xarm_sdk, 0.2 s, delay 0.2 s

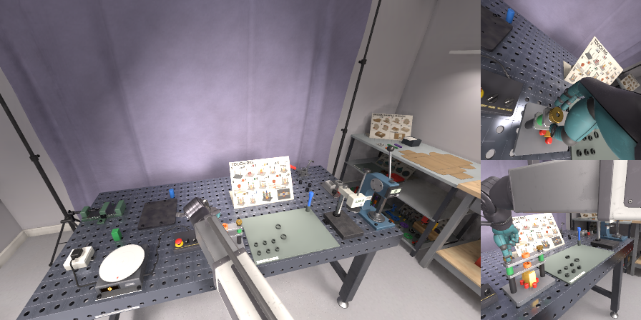R 714 226 1020, -3 -8 -100, 95 -31 -1, 34, tips 13 20 122, 25 68 123, 6 70 122, -8 28 64, -17 31 56. Base. Camera 44 161 1720, 88 -11 -47, -12 -99 0
arm.set_servo_cartesian([713.8, 225.7, 1019.7, -179.6, 4.7, 72.0])
arm.set_gripper_position(314)
arm.move_thumb(13.0, 19.9, 121.6)
arm.move_index(24.8, 68.2, 123.1)
arm.move_middle(6.5, 70.5, 122.4)
arm.move_ring(-7.6, 28.4, 64.3)
arm.move_little(-17.4, 31.3, 56.5)
base.move(0.0, 0.0, 0.0)

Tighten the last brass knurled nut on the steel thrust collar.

arm.set_servo_cartesian([711.2, 227.6, 1019.3, -179.4, 4.0, 122.6])
arm.set_gripper_position(318)
arm.move_thumb(15.0, 22.7, 121.5)
arm.move_index(23.8, 71.2, 123.1)
arm.move_middle(6.5, 71.1, 122.4)
arm.move_ring(-8.6, 30.4, 73.3)
arm.move_little(-17.4, 31.3, 64.8)
base.move(0.0, 0.1, 0.0)
